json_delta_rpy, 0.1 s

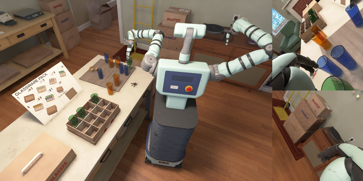R 431 -349 1153, 0 0 -100, 100 0 0, 81, tips 13 -10 103, 18 89 104, 3 90 105. L 420 449 945, -1 0 -100, 100 -4 -1, 80, tips 12 7 104, 18 -85 105, 3 -85 105. Base. Camera -826 162 1768, 69 12 -71, 17 -99 -1

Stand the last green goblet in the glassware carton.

{"left": {"position": {"x": -0.1, "y": -0.5, "z": -1.6}, "grip": 0.98}}
